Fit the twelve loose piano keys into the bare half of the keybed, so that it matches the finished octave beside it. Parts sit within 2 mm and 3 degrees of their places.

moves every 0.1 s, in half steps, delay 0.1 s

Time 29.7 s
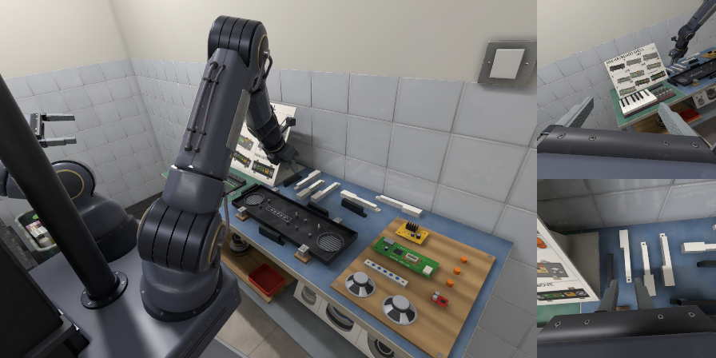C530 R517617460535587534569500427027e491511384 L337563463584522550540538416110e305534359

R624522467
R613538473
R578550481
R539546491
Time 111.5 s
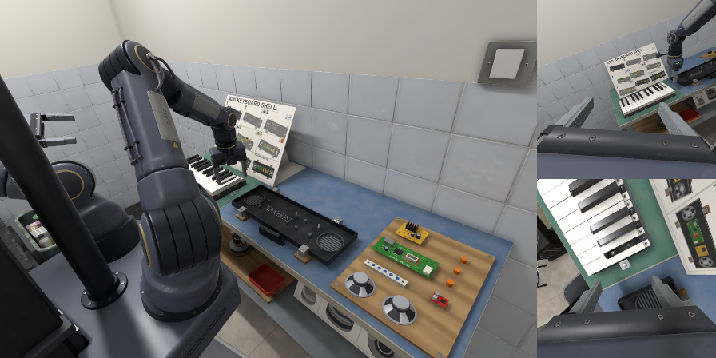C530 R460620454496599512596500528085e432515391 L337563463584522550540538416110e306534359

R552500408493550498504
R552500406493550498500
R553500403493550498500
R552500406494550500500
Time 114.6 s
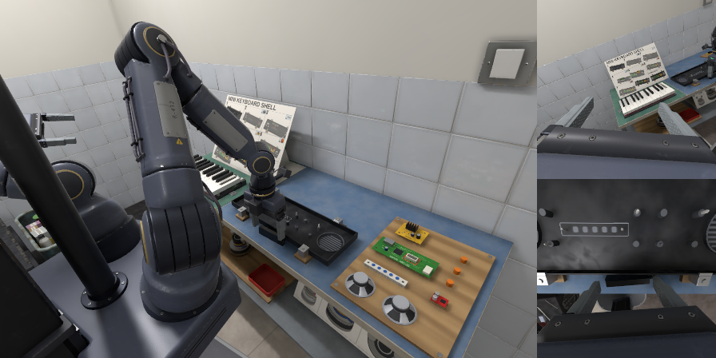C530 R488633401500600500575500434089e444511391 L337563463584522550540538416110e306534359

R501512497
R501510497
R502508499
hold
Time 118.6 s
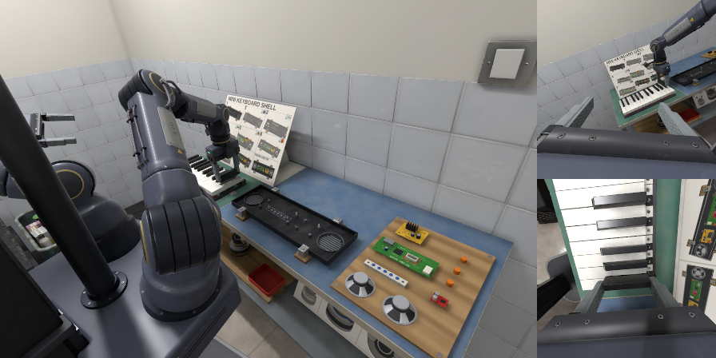C530 R451624473500600500573500568076e431531405 L337563463584522550540538416110e306534359

hold
hold
hold
R501498496
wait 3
R501502497
R503506497499500498500
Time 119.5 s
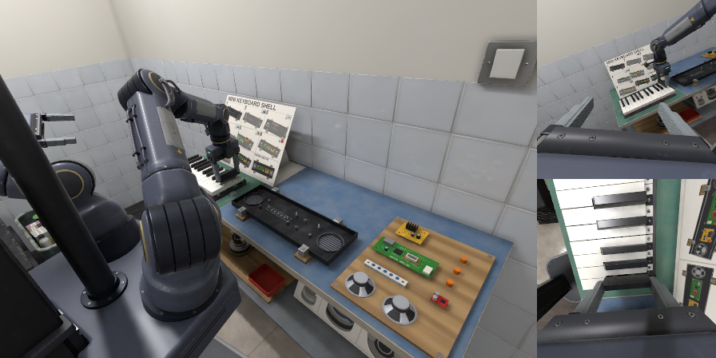C530 R451624472500600500573500568076e431531404 L337563463584522550540538416110e306534359

R503510497
R501510497
R501510497
R501510497
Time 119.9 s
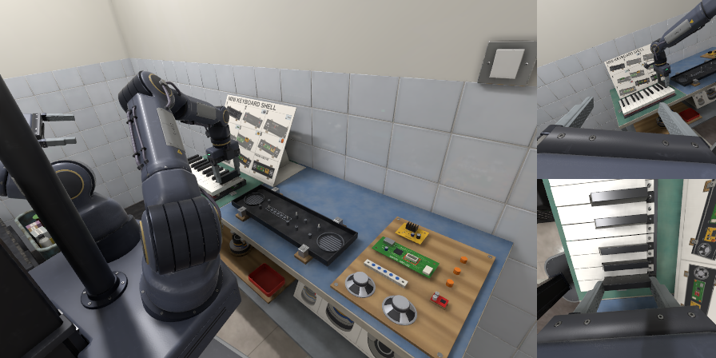C530 R451626472501600500573500568076e430532405 L337563463584522550540538416110e306534359

R502510499
R501510497
R501510497500500500510
R501506497500500500504
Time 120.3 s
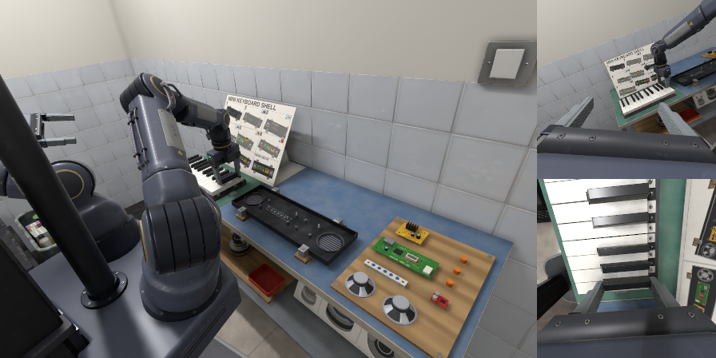C530 R451628472501600500573500568076e430534406 L337563463584522550540538416110e306534359

hold
hold
hold
hold
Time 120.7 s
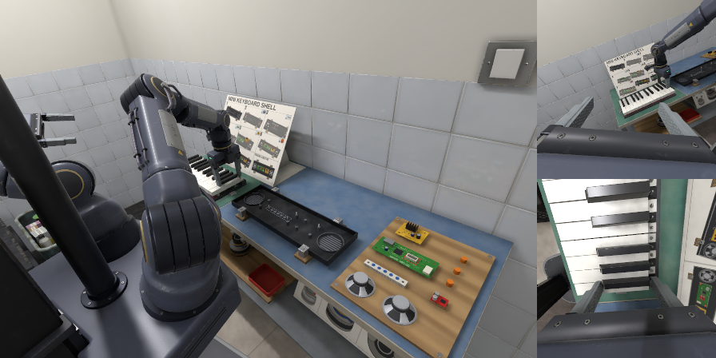C530 R451629472501600500573500568080e430534406 L337563463584522550540538416110e306534359

hold
hold
R499476498
R501454496
R501434485
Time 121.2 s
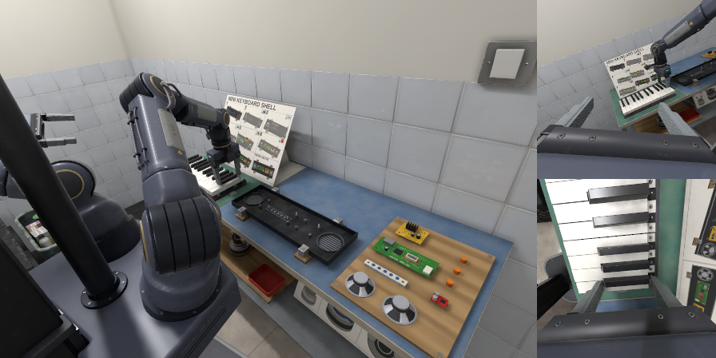C530 R451623472501600500573500568080e430532404 L337563463584522550540538416110e306534359

R502426470
R502418463e485452457
R503418461e478460455
R502422463e481462458
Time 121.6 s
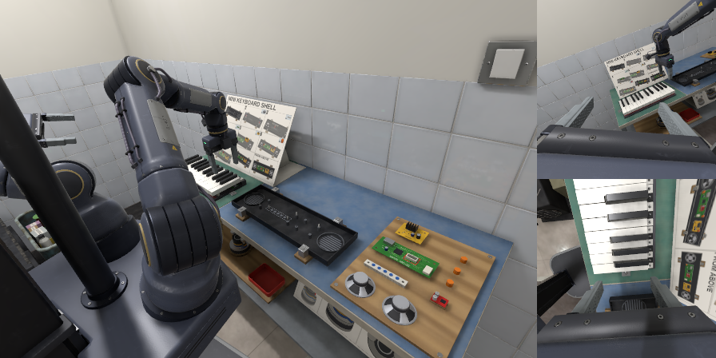C530 R451608465501600500573499568080e428522396 L337563463584522550540538416110e306534359

R501432468e491464463
R503446473
R504462480
R500478489
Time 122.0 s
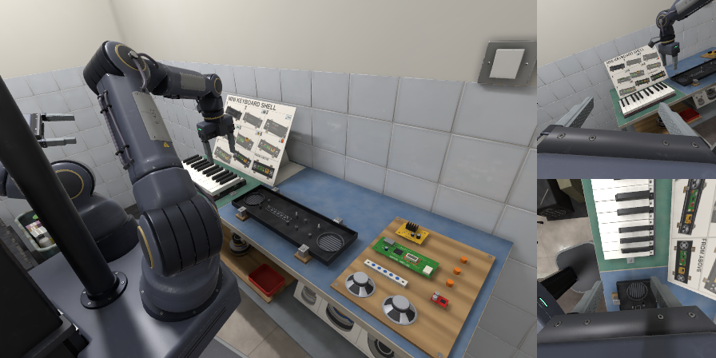C530 R452596460501600500573500568080e427515389 L337563463584522550540538416110e306534359

hold
hold
hold
hold
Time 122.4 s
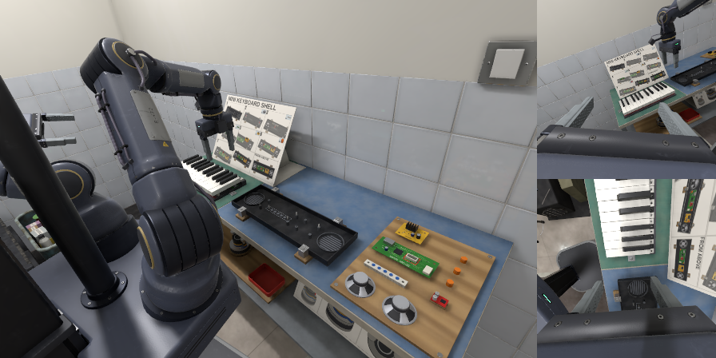C530 R452596460501600500573500568080e427515389 L337563463584522550540538416110e306534359

hold
R501500497
hold
hold
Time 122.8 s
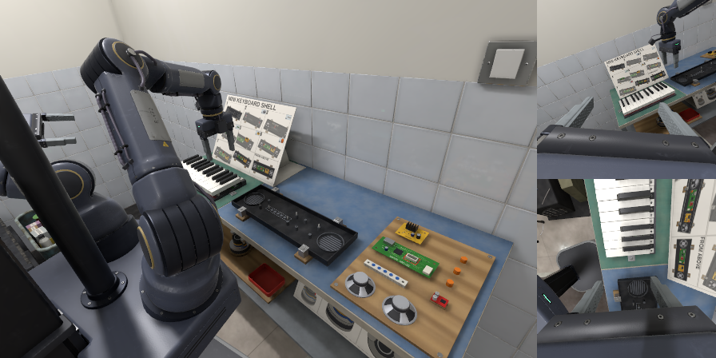C530 R452596460501600500573500568080e427515389 L337563463584522550540538416110e306534359

hold
hold
hold
hold
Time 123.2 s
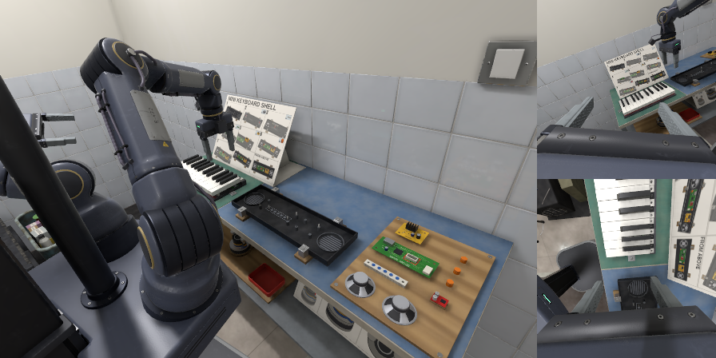C530 R452596460501600500573500568080e427515389 L337563463584522550540538416110e306534359

done
